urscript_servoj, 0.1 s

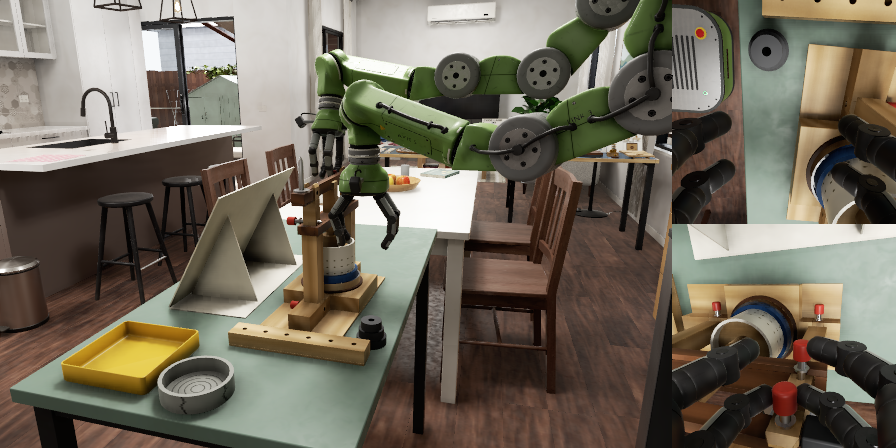R joints 6 37 41 23 150 127 -136, 664 -191 280, 1 26 -97, -3 -97 -26, 30, tips 18 -23 146, 18 23 147, -18 14 148, -18 -14 147. L joints -20 -4 56 55 129 137 -30, 502 44 193, -1 -1 -100, 100 4 -1, 69, tips 19 43 146, 18 -43 147, -18 -42 147, -18 42 147. Torso joints 847. Base. Camera 259 948 479, 31 -91 -26, -95 -31 -2
servoj([0.0986, 0.6544, 0.7123, 0.4010, 2.6183, 2.2205, -2.3765]) # right
rq_move(194) # right
set_thumb([0.018, -0.023, 0.146]) # right
set_index([0.018, 0.023, 0.147]) # right
set_middle([-0.018, 0.014, 0.148]) # right
set_ring([-0.018, -0.014, 0.147]) # right
servoj([-0.3447, -0.0632, 0.9707, 0.9628, 2.2449, 2.3935, -0.5222]) # left
rq_move(115) # left
set_thumb([0.019, 0.043, 0.146]) # left
set_index([0.018, -0.043, 0.147]) # left
set_middle([-0.018, -0.042, 0.147]) # left
set_ring([-0.018, 0.042, 0.147]) # left
set_torso([0.847])
set_base([0.000, 0.000, 0.0000])

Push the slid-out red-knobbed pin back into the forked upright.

servoj([0.0984, 0.6520, 0.7150, 0.4017, 2.6170, 2.2222, -2.3768]) # right
rq_move(193) # right
set_middle([-0.018, 0.004, 0.144]) # right
set_ring([-0.018, -0.004, 0.144]) # right
servoj([-0.3022, -0.1170, 0.8478, 1.0450, 2.3534, 2.2212, -0.4658]) # left
rq_move(114) # left
set_middle([-0.018, -0.043, 0.147]) # left
set_ring([-0.018, 0.043, 0.147]) # left
set_base([0.000, 0.000, -0.0001])
